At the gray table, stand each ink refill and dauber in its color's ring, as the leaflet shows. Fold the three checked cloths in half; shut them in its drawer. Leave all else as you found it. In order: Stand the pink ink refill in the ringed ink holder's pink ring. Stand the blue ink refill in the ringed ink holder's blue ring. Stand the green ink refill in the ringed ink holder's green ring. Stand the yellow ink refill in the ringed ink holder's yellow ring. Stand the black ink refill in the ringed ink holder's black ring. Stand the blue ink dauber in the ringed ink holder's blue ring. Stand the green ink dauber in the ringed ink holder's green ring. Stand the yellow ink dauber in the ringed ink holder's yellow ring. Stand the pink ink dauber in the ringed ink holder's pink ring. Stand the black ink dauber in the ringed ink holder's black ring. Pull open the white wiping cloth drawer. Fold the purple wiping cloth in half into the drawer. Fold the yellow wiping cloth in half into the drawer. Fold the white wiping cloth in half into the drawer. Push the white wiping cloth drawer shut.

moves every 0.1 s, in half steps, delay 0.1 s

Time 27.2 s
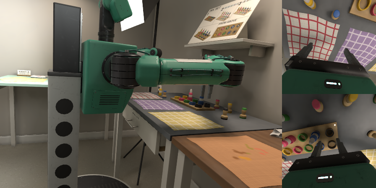C510 R603542515500600500533500406049e585501425 L523534575500600500543500409110e445492623

R549496437
R549496439500500500503
R549498439
R550498440
R553498442e500496466
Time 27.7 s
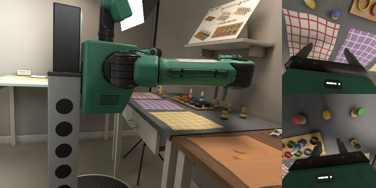C510 R614541501500600500534500406052e587501412 L523534575501600500543500409110e445492623

R556498445
R559500452
R563504457500502500500
R559504465
R551504472
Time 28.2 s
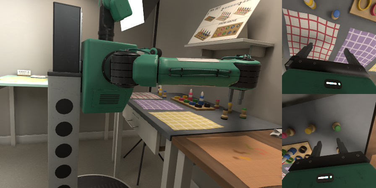C510 R630541486500600500533500406052e586501405 L523534575501600500543500410110e445492623

R537502480
R523500487
R511500494
hold
hold
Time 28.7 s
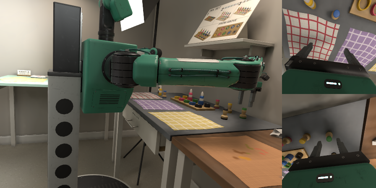C510 R641543480500600500533500406052e586502406 L523534575501600500543500409110e445492623

hold
hold
L513500501500500500497
L530500506500500500490
R499498498 L548502509500502500500
L560504512500502500493
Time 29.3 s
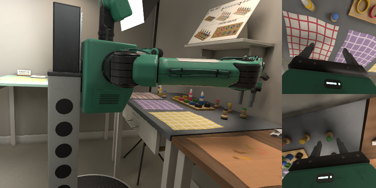C510 R641543481500600500533500406052e586502406 L526534576500600500543500410100e447492623

L570504514500502500500
L572504515502502499493
L574504515
L574504515501502497494
L574502515e561498479
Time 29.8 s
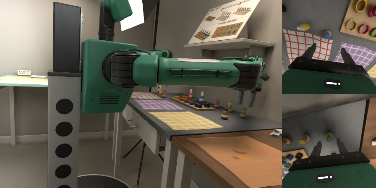C510 R641543481500600500533500406052e586501406 L545536580500600500541500409086e462492619

L575502512500502500494e563492474
Re501496508 L576502508500504500500
L576502503501504497495
L575500500
L576500497502502499495
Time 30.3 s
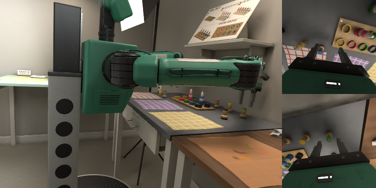C510 R641542481500600500533500406052e586501406 L563537583500600499539500408069e478491613

L576500493
L577502490501502497496
L576500486501502497500
L573498483
L568500470500502500500
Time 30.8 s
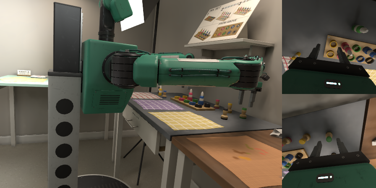C510 R641543480500600500533500406052e586501406 L586538581500600500537500407060e496492601

L561500458499504498497e562498438
L549500443
L540498436501502497500
L538506436502502499500
L538516447
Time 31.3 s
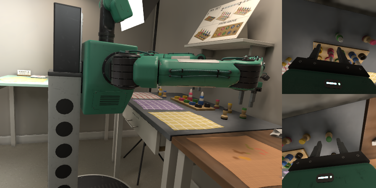C510 R641543480500600500533500406052e586501406 L602538569500600500535500406057e511491587

L534532472500502500500
L529540498
L520534507
L511522507
hold
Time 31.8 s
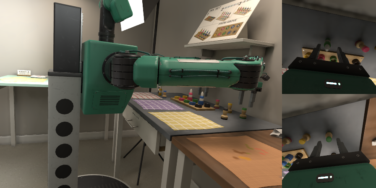C510 R641543480500600500533500406052e586501406 L611546563499600500534500406057e519496576

L498500501
hold
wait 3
L494498500
L494496500
hold
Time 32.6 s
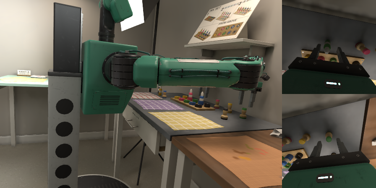C510 R641543480500600500533500406052e586501406 L612548563500600500534500406057e519497576

hold
L497498499500502500500
L497500499500502500495
L496504501
L497508503499500498494
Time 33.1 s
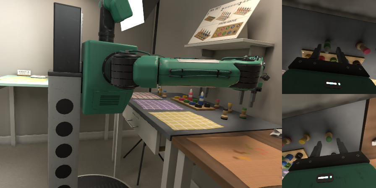C510 R641543480500600500533500406052e586501406 L611548563500600500533500406052e519497576

L498512505
L500516504500500500495
L500516504e507504489
L500516504500500500497e503508492
L498510505e502510495
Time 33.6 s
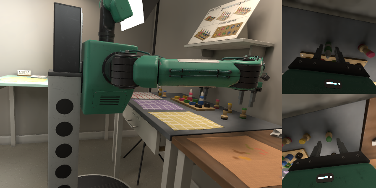C510 R641543480500600500533500406052e586501406 L612551564500600500533500406041e519499576

L497508503
L498504501
hold
hold
hold
L496498501499500498497
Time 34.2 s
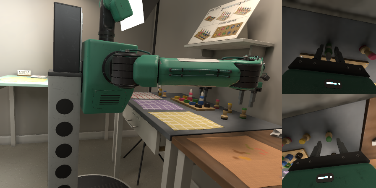C510 R641543480500600500533500406052e586501406 L612554565500600500533500406038e520500576

hold
L496498501500500500497
hold
L497498499500500500497
hold
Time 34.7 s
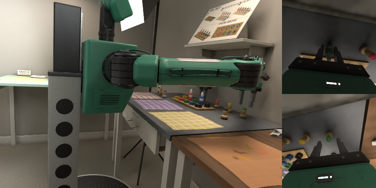C510 R641543480500600500533500406052e586501406 L612554565500600500533500406032e519500576

L497498499500500500497
hold
L496498500502500499497
hold
L496498501500500500497
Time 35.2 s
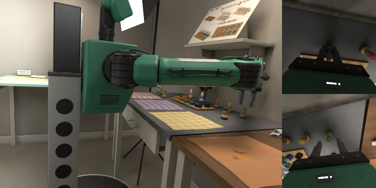C510 R641543480500600500533500406052e586501406 L612554565500600500533500406025e519500576

hold
L498498501499500498497
hold
L497498499500500500500
hold
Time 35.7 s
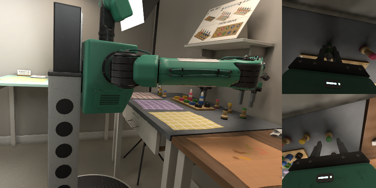C510 R641543480500600500533500406052e586501406 L612554565501600500533500406024e519500577

hold
L496486500
L497474497
L495462493
L492456486
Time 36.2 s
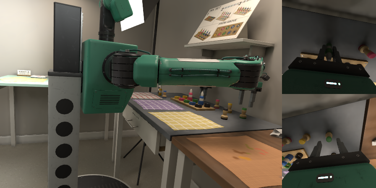C510 R641543480500600500533500406052e586501406 L612552565500600500533500406024e519499576

L487458471
L482468458
L476476453e496484501
L468482456
L458488462
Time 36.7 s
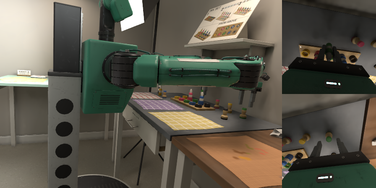C510 R641543480500600500533500406052e586501406 L609543557500600500533500406024e518493577

L450492470
L451496478499500503500
L457498482
L468498489
L476498494
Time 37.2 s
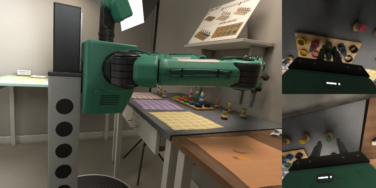C510 R641543480500600500533500406052e586501406 L598541549500600500533500406024e513492585

hold
L495498498
hold
hold
hold
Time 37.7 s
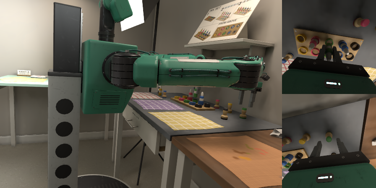C510 R641543480500600500533500406052e586501406 L595541548500600500533500406024e511492586

L498502501e504498494
L498506501
L500506500
L499508498
L499510498
L497510499
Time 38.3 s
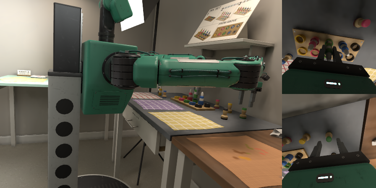C510 R641543480500600500533500406052e586501406 L595543548499600500533500406024e511492586

L498508501
L498508501
L498510501
L497510499
L497510499
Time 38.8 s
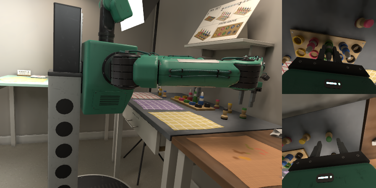C510 R641543480500600500533500406052e586501406 L595546547499600500533500406024e512494586

L497510499
L498510501
L498510501
L496510501
L496508501
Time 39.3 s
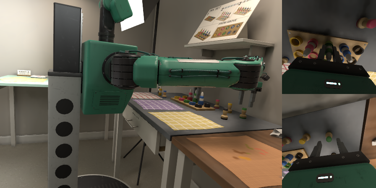C510 R641543480500600500533500406052e586501406 L595549547499600500533500406024e512496586

L498506501
L498498501
hold
hold
hold
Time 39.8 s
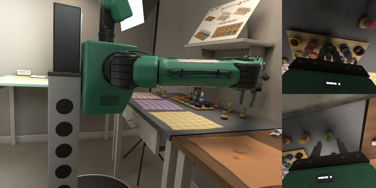C510 R641543480500600500533500406052e586501406 L595550548499600500533500406024e512497587

hold
hold
L497498499500500500518
hold
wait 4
L486490497
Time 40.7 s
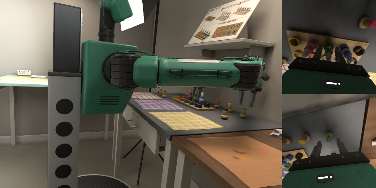C510 R641543480500600500533500406052e586501406 L595550547499600500533500406042e512497587

L471480492
L456470487
L446464488
L442468511
L442476539500500500504
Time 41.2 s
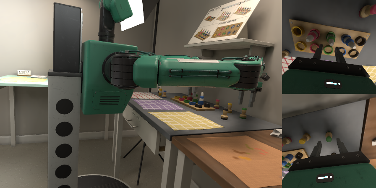C510 R641543480500600500533500406052e586501406 L586544545500600500533500405042e507494591

L447484558e446494548
L452486565e448494543
L455488566e445500542
L455488566500500500504e445504540
L455488566e449500534
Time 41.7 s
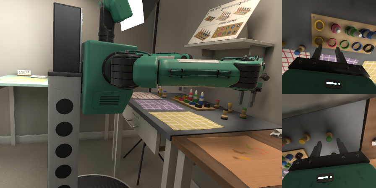C510 R641543480500600500533500406052e586501406 L573540561500600500533500405050e493492604

L455488566
L455488566
L455488566500498500504
L455488566
L455490566e448498522
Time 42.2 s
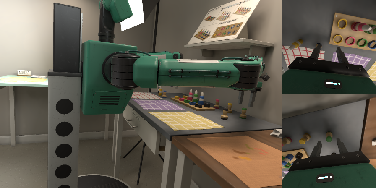C510 R641543480500600500533500406052e586501406 L561537579501600500533500406054e477493614

L456492566
L456492566
L455494566
L455498566
L458506563
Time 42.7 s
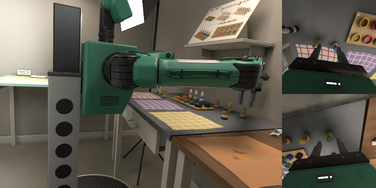C510 R641543480500600500533500406052e586502406 L549536598501600500534500406054e461494620

L462518557
L476534537e477512507
L489548515
L496542501
L499528498
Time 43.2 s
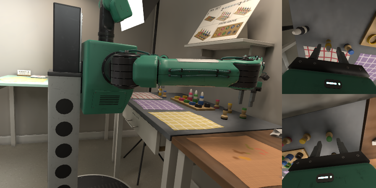C510 R641543481500600500533500406052e586501406 L543544608501600500534500406054e451497623

L499512496
hold
hold
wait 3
L501496497
hold
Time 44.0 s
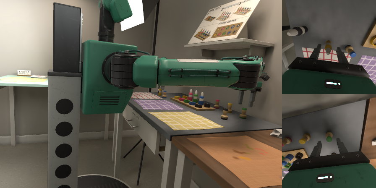C510 R641543481500600500533500406052e586501406 L543547608501600500534500406054e451499623

L501498497
hold
hold
hold
L497502499500500500497
L497508499500500500492
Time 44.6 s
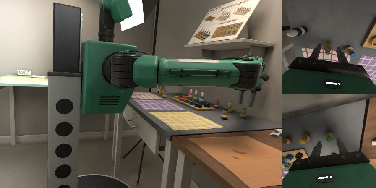C510 R641543481500600500533500406052e586501406 L543547608501600500534500406054e452499623

L497514499
L497516499500502500495
L496516500
L496516500498500501497
L496512500
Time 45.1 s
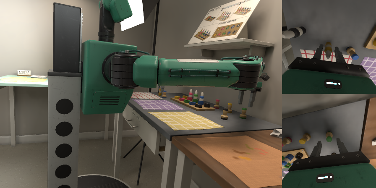C510 R641543481500600500533500406052e586501406 L543551608500600500533500406038e451501623

L498508501500500500500
hold
L499500498
hold
hold
L499498498500500500497
